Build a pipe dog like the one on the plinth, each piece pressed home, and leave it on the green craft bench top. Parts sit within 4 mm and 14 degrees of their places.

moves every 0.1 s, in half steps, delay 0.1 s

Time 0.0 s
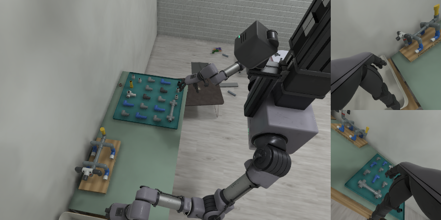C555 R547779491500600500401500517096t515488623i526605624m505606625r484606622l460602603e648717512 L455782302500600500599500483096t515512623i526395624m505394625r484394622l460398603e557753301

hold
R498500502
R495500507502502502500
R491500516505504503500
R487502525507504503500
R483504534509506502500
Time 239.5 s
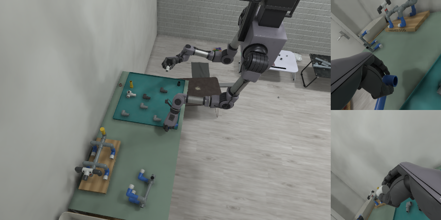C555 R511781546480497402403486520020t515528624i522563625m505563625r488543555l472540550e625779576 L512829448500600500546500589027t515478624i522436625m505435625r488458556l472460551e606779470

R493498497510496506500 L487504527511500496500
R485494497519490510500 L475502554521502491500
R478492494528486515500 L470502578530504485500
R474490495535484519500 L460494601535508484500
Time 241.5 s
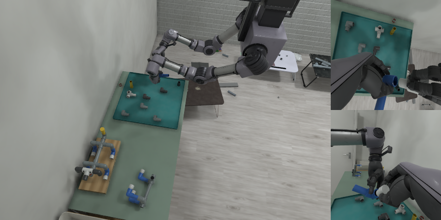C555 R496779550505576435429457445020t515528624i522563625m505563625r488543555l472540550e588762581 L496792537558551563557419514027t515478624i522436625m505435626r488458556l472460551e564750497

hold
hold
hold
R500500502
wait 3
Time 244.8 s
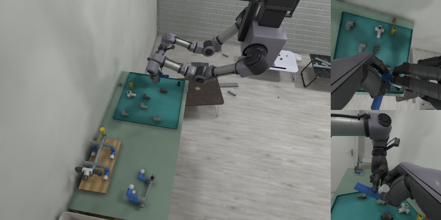C555 R495784544509578438430461441018t515529624i522563625m505563625r488543555l472540551e585760576 L496791538558552563556419515024t511469622i522432626m505428627r488457556l472460551e564749498

R505508497 L499494504
R504502501 L500500498
R503500503 L499504496
R501498504 L499504494
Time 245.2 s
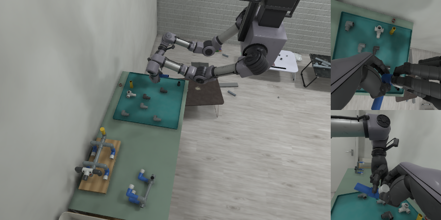C555 R496784545510578438429461441018t515529624i522563625m505563625r488543555l472540551e586760576 L497791537558551563557419514024t512471623i522433626m505430627r488457556l472460551e564750497

L499504494
R498496502
Lt508454474i498527488m500530485
hold
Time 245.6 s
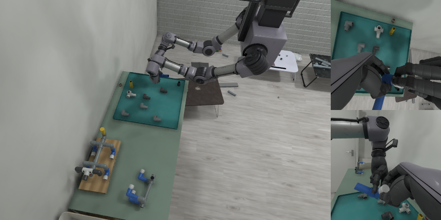C555 R496784545510577438429461441019t515529624i522563625m505563626r488543555l472540551e585760577 L496792537558551564557419513025t513473623i522435625m505431627r488457556l472460551e564750497

Rt505540481i498478491m500479489 Lt507456477i498526490m500528487
Rt501515496i499492498m500492497 Lt505462483i498521492m500524489
R500498502t500499500i500501500m500501500 Lt504469488i499517494m500520492
R500500502 L500500498t503474491i499515495m500518493
Ri500501500m500501500 Lt503477492i499513496m500516494
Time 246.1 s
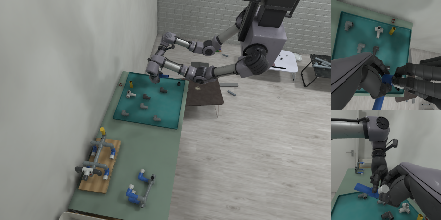C555 R496784545510578438430461441022t515527624i522565626m505564626r488543555l472540551e586760576 L496792537558551564557419513025t512473623i522435625m505431627r488457556l472460551e564750497

R499496504t500500499 L500498500t502479493i499511496m500515494
R497492507t500498500i500502500m500502500 Lt502480494i499510497m500514495
R496490517502502500500t500494499i501506499m500506499r500499503l500499502 Lt502481494m500513495
R494492528504506499500t500491500i501510499m500509499r500497506l501498505 L500500500t502482495i499509498m500512496
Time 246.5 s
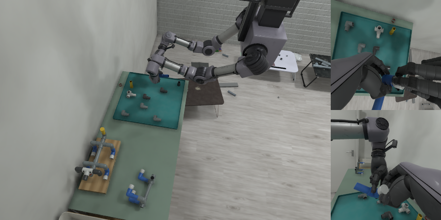C555 R495782546510578438429461441028t515525624i522568626m505567626r488543556l472540552e585760578 L496792537558551563557419514026t512475623i522435625m505432627r488457556l472460551e564750497

R492506541507512496500t500491501i501513499m500510500r500498507l501498506
R490526547511520496500t500491500i501512499m500510500r500498507l500499505 Lt501483496i500508498
R490554557518528498500t500491500i501509500m500511500l500500503 Lm500511497
R495578564524532499500t500492500i501506500m500509500r500499503l500500502
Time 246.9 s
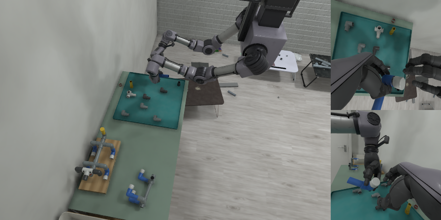C555 R493788557503583444421468448052t515514624i524582625m505580625r489540564l473538558e588762581 L496792537558551564557419513027t511475624i522435625m505432627r488457556l472460551e564750497

R506594566530532498500i500503501
R515602568534530497500r500500501
R529602569534524497500
R541602569536520494500
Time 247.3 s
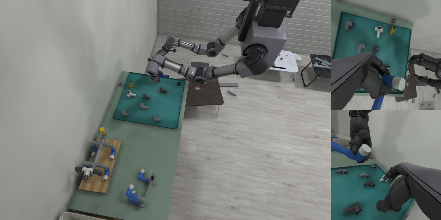C555 R496810573495593465410480460062t515508624i524586626m505585625r489540566l473538559e596768580 L496792537558551563557419513027t510475624i522435625m505431627r488457556l472460551e564750497

R551596567537514492500
R556586560537510492500
R550570553533508493500
R544554542527506494500
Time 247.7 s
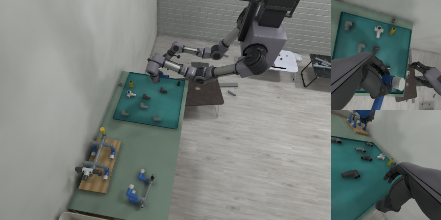C555 R506827586498599487407494465062t515508624i524585626m505585625r489540566l473538559e604772580 L496792537558551564557419513027t510475624i522435625m505431627r488457556l472460551e564750497

R531534528520502496500
R520522516512500497500
R508508507
R503504503502500500500
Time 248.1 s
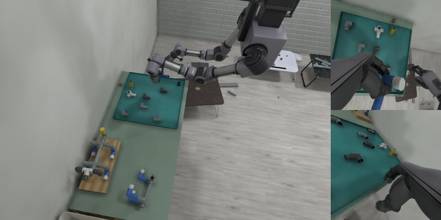C555 R512833592500600499406500466062t515508624i524585626m505585625r489540566l473538559e609774579 L496792537558551564557419513027t510475624i522435625m505431627r488457556l472460551e564750497

hold
R500500500
Li500507498
Lm500511496
L500500502
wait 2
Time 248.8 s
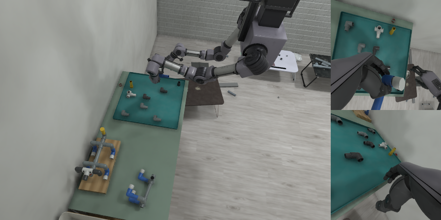C555 R512833592500600500406500466062t515508624i524585626m505585625r489540566l473538559e609774579 L496792537558551564557419513027t510475624i522435625m505431627r488457556l472460551e564750497

hold
B502502504
B509508515
B518517532
L493496493 B527526548
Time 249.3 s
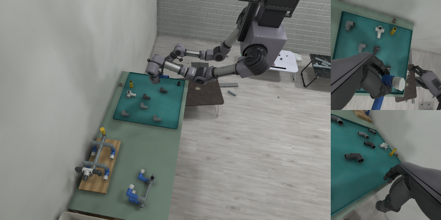C555 R508834587500600500407500463062t515508624i524585626m505585625r489540566l473538559e603774574 L494792532556551565556419515027t510475624i522435625m505431627r488457556l472460551e561750491

B533534560
B537538566
B538540570
B536537566
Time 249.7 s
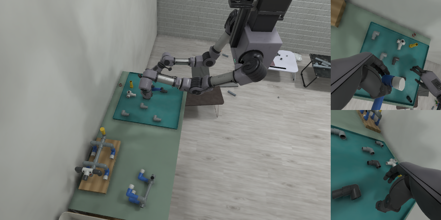C555 R485833554500600500414500449062t515508624i524585626m505585625r489540566l473538559e583774559 L480792498545551573553419524027t510475624i522435625m505431627r488457556l472460551e554750470

B533534560
B526526547
B518519534
B508508516
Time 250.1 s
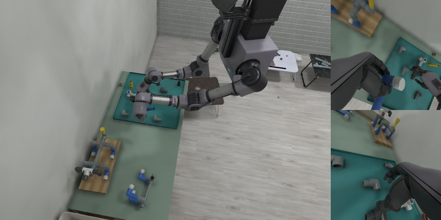C555 R465833512500600500424500435062t515508624i524585626m505585625r489540566l473538559e561774535 L470791455531551580548419533027t510475624i522435625m505431627r488457556l472460551e548750443

hold
hold
hold
hold
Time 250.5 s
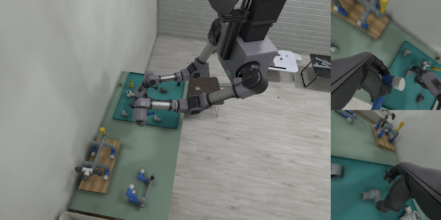C555 R463834506500600500426500433062t515508624i524585626m505585625r489540566l473538559e559774531 L470792450529551581547419534027t510475624i522435625m505431627r488457556l472460551e548750439

hold
hold
Lt503482495i500506499m500510497
hold
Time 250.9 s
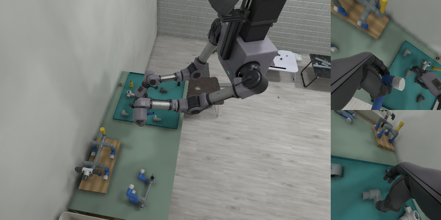C555 R463833506500600500426500433062t515508624i524585626m505585625r489540566l473538559e558774531 L470792450529551581547419534027t510475624i522435625m505431627r488457556l472460551e548750439

hold
R500506500t500501500m500499500
R500514500500502500500t500505500i500496500m500496500 Lt503481495i500508498
R500526498t500506500m500495500
